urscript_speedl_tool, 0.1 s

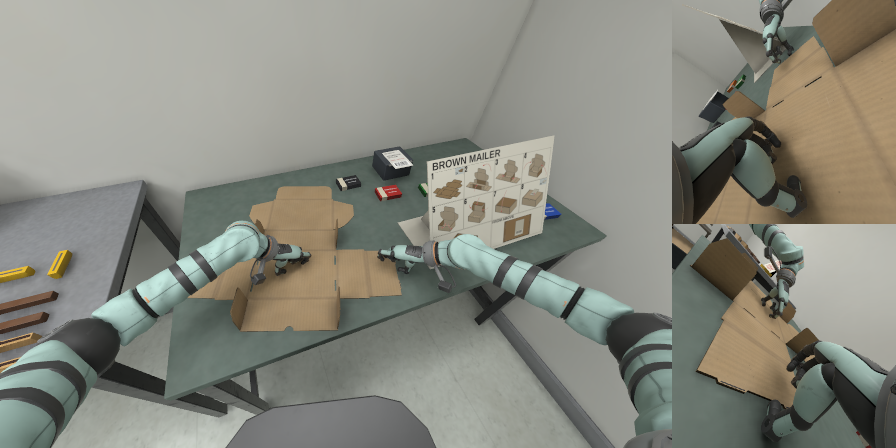R 158 585 377, -31 94 14, -87 -34 37, 29, tips 12 11 90, 13 68 91, 5 37 62. L -114 592 369, 0 100 0, -86 0 -51, 28, tips 12 -11 91, 13 -68 91, 5 -36 62. Base. Head -5 42. Camera 593, 1 74 68, 100 -1 0

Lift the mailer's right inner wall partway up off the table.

speedl(in_tool([0.008, 0.016, 0.008, 0.00, 0.00, 0.00]), a=5) # right
rq_move(165) # right
set_thumb([0.000, 0.000, 0.000]) # right
set_index([0.000, 0.000, 0.000]) # right
set_middle([0.000, 0.000, 0.000]) # right
speedl(in_tool([0.000, 0.000, 0.000, 0.00, 0.00, 0.00]), a=5) # left
rq_move(165) # left
set_thumb([0.000, 0.000, 0.000]) # left
set_index([0.000, 0.000, 0.000]) # left
set_middle([0.000, 0.000, 0.000]) # left
set_base([0.000, 0.000, 0.00])
set_head([0.00, 0.00])
